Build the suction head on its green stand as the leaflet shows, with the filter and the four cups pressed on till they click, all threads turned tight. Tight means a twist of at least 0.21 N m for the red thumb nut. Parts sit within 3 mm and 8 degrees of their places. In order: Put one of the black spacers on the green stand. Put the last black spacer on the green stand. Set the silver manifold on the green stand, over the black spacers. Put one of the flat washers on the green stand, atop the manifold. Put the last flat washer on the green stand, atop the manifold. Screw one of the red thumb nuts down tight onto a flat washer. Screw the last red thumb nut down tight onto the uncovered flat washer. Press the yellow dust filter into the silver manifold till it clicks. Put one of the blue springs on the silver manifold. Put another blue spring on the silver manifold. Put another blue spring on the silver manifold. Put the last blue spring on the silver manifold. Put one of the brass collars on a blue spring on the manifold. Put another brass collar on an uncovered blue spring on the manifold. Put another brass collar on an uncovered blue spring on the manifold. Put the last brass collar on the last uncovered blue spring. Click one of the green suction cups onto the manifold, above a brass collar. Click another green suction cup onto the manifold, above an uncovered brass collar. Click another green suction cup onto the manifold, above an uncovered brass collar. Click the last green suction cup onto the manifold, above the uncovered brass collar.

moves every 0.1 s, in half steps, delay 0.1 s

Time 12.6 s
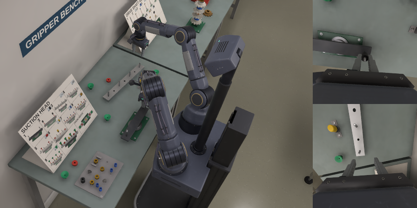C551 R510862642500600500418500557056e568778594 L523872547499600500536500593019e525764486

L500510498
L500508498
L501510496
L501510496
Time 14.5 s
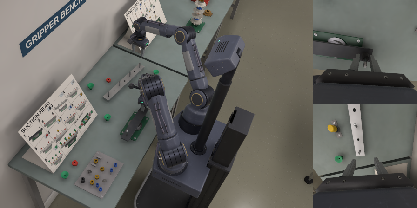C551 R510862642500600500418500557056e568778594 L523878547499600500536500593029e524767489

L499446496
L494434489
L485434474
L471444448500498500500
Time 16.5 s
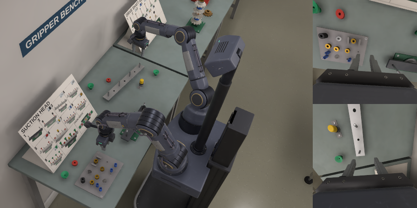C551 R510861642500600500418500557056e568778595 L472868468500600500533499595029e521758435

L445526410498498502500
L445526410
L448528414500498500500
L448530414
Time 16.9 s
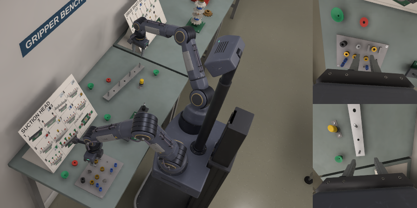C551 R510861642500600500418500557056e568778595 L461873451500600500532500595029e517760433

L451530419500498500500
L463528438
L477522461498498502500
L489510482
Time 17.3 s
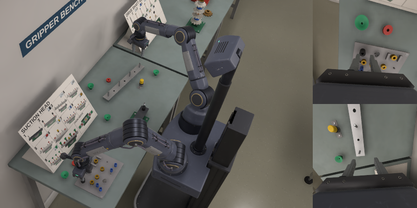C551 R510861642500600500418500557056e568778595 L452880435501600500531499595029e508766430

hold
L502498500
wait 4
L502498502
hold
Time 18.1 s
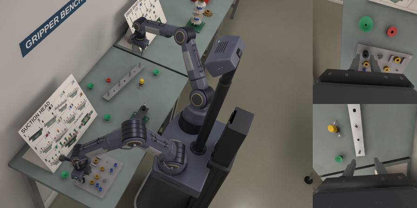C551 R510861642500600500418500557056e568778595 L451881434500600500530500595029e507767429

L502498502
hold
hold
L502514500
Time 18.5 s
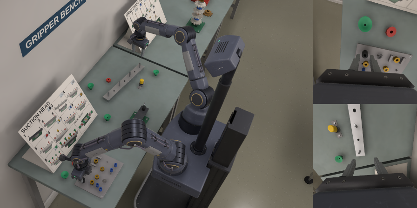C551 R510861642500600500418500557056e568778595 L451881435500600500530500595029e507767429

L502526500
L502526500
L502518500
L502510500
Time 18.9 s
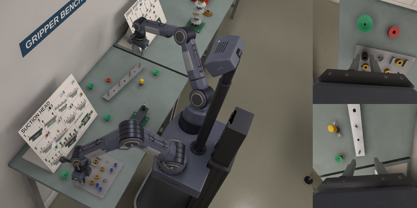C551 R510861642500600500418500557056e568778595 L451886435500600500530500595029e504769430

L502502500
hold
hold
L502498500500500500482
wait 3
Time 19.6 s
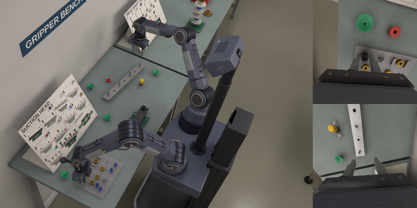C551 R510861642500600500418500557056e568778595 L451886435500600500530500595029e504769430

hold
hold
L502496500
L505482503
L510468508
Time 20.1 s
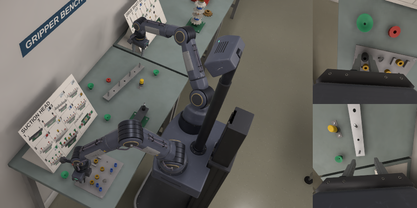C551 R510861642500600500418500557056e568778595 L451885435500600500530501595020e505769430

L526464532
L542464553
L555464567
L560466575
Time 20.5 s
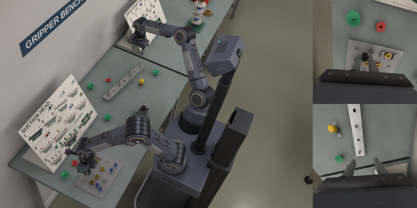C551 R510861642500600500418500557056e568778594 L458878444500600499530501595020e511764431

L560468577
L560468577
L563468580
L563470578
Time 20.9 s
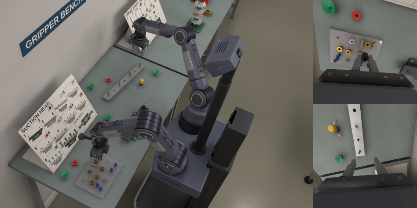C551 R510861642500600500418500557056e568778595 L471871461499600499530501595020e520758434

L563472578
L563474578
L561474579
L563474578
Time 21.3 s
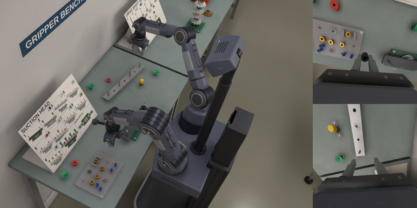C551 R510861642500600500418500557056e568778595 L485865479499600499530501595020e526755436

L563478578
L560482577
L547490561
L534498541
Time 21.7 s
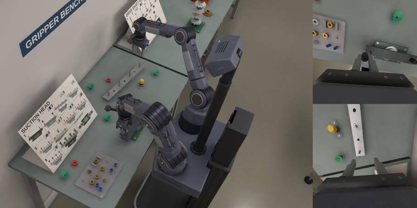C551 R510862642500600500418500557056e568778595 L499861497499600499530501595020e528754442

L518502519
L507500505502500500500
hold
hold
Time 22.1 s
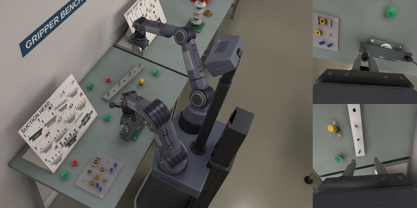C551 R510862642500600500418500557056e568778595 L501861500500600500530500595020e527754444

L500500498
hold
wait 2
L501498496
hold
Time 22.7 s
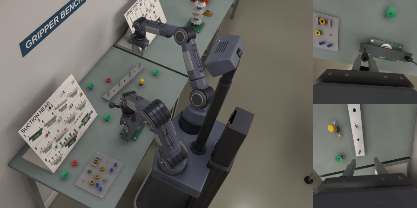C551 R510862642500600500418500557056e568778595 L501861500500600500530500595020e527754444

L499500496
hold
hold
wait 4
L502502500
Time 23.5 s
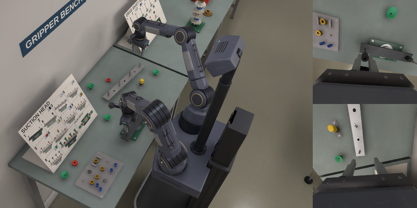C551 R510862642500600500418500557056e568778595 L500861500500600500530500595020e527754444

L504506499
L504508499
L502510498
L500510498
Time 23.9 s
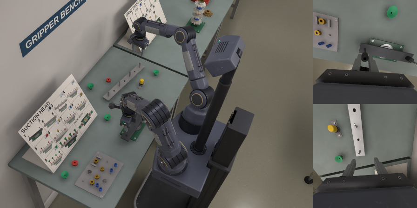C551 R510862642500600500418500557056e568778595 L501863500500600500530500595020e527754444

L502510498
L502510498
L502510498
L502510498
